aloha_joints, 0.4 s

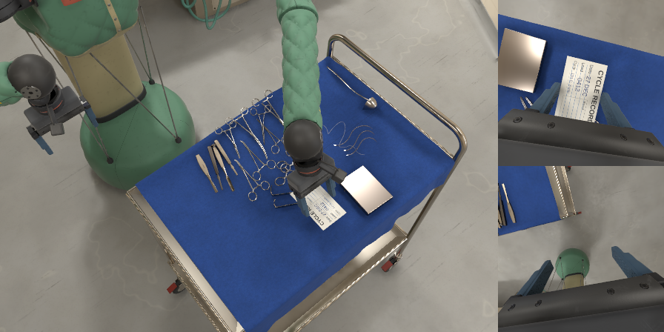R joints 111 60 -93 120 107 -98 61, 637 -280 1097, 0 0 -100, 0 -100 0, 110. L joints 95 21 -99 61 84 -71 41, 1080 113 930, 34 0 -94, -1 -100 0, 76. Torso joints 573. Camera 1429 -300 2029, -42 27 -86, 61 79 -5
[1.658, 0.366, -1.719, 1.058, 1.469, -1.232, 0.721, 0.69, 1.945, 1.044, -1.623, 2.092, 1.861, -1.709, 1.062, 1.00, 0.573]

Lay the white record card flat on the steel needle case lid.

[1.646, 0.437, -1.703, 0.987, 1.501, -1.210, 0.534, 0.67, 1.945, 1.045, -1.623, 2.092, 1.861, -1.709, 1.060, 1.00, 0.572]
